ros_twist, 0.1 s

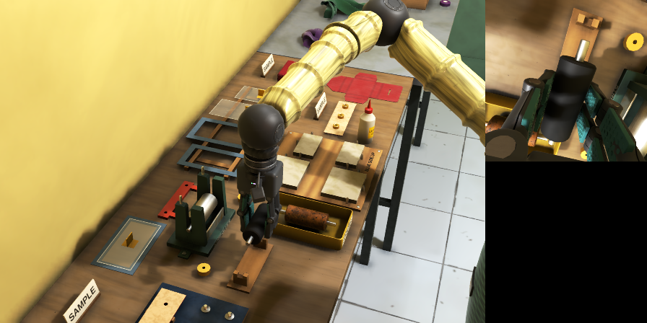R 632 31 95, -1 1 -100, 100 0 -1, 39. Camera 311 946 931, 30 -76 -58, -93 -36 0

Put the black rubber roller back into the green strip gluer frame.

twist: {linear: {x: 0.183, y: -0.043, z: 0.101}, angular: {x: 0.00, y: 0.00, z: 0.00}}
gripper: {position: 0.029}
